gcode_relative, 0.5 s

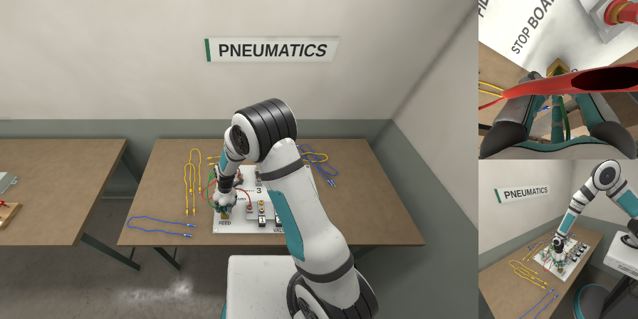R 434 255 75, -13 5 -99, -98 16 13, 6, tips 0 -5 140, 9 -1 144, 10 10 143, -11 9 143, -9 -2 144. Base. Camera 17 187 934, 64 0 -77, 0 -100 0

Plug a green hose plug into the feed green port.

G91 G1 X-0.2 Y-1.1 Z0.1 A0.0 B0.0 C0.0 S33.2
